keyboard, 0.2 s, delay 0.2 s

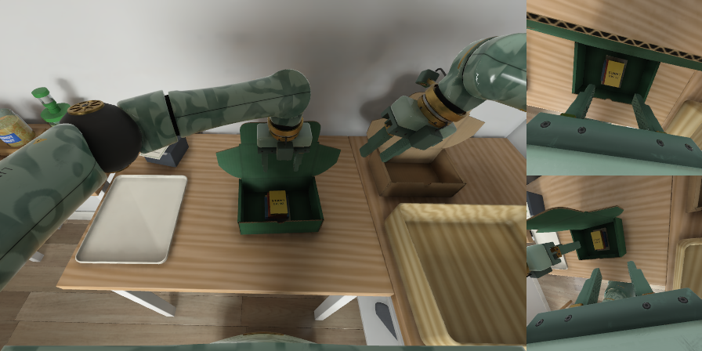R 234 353 338, -37 92 12, 93 37 8, 45. L 43 441 379, 0 100 6, 100 0 3, 64. Base. Head 0 52. Camera 653, 0 78 62, 100 0 0

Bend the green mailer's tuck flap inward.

R> a9 r6 i6 q10 j2 L> a21 f9 s13 i2 e11 x64
